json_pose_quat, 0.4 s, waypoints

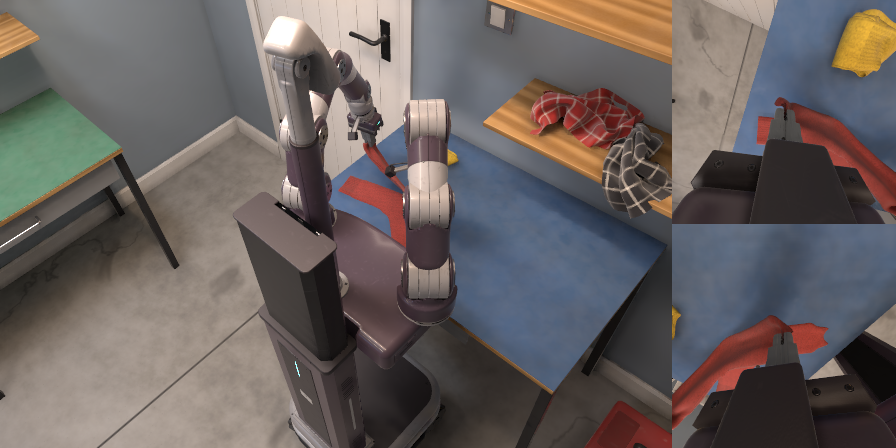R 350 36 900, 9 -8 -99, -66 -75 0, 2. L 438 337 894, 21 3 -98, 19 -98 1, 3. Base. Camera -498 -601 2066, 41 51 -76, 70 -70 -9
{"right": {"position": [0.350, 0.036, 0.900], "rotation": [0.020, 0.934, -0.353, 0.058], "gripper": 0.002}, "left": {"position": [0.438, 0.337, 0.894], "rotation": [0.005, -0.990, -0.098, -0.104], "gripper": 0.003}, "base": [0.000, 0.000, 0.000]}

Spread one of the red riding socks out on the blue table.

{"right": {"position": [0.329, 0.038, 0.875], "rotation": [0.021, 0.934, -0.352, 0.058], "gripper": 0.000}, "left": {"position": [0.418, 0.339, 0.871], "rotation": [0.005, -0.989, -0.098, -0.107], "gripper": 0.001}, "base": [0.000, 0.000, 0.001]}
